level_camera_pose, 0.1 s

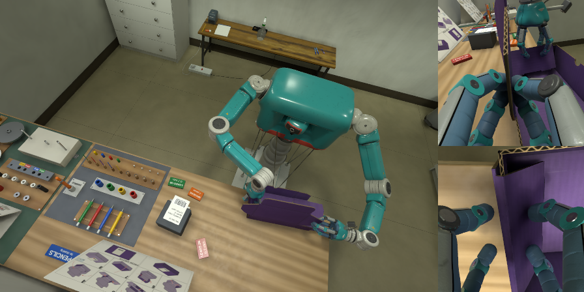R 240 1011 345, 1 100 -1, 49 -1 -87, 47, tips 0 -30 123, 29 0 123, 0 30 123, -30 0 123. L 481 930 208, -95 1 31, 24 -60 76, 0, tips 0 7 122, 8 0 122, 0 -7 123, -8 0 123. Base. Camera 1077, 7 85 52, 100 -8 0
R560753336501600499549499413047t500500500i500500500m500500500r500500500 L620732302405501531524440576000t500500500i500500500m500500500r500500500 B500500500

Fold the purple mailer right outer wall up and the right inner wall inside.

R559755337500600501548501412032m500493499 L620733302405502531524440576000t499481486i475498482m498530475r530499475
